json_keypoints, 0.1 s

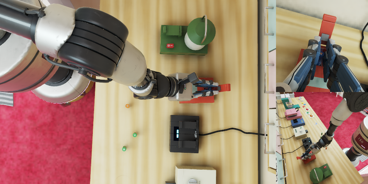R 682 -132 78, 86 5 -50, 5 -100 0, 12. Camera 446 -234 968, -1 9 -100, 100 4 0
{"arm": {"points": [578.6, -137.8, 138.3, 681.6, -116.0, 78.4, 683.2, -148.4, 78.3]}}

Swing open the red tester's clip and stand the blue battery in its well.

{"arm": {"points": [577.7, -137.8, 130.4, 680.7, -118.7, 70.4, 682.1, -145.7, 70.3]}}
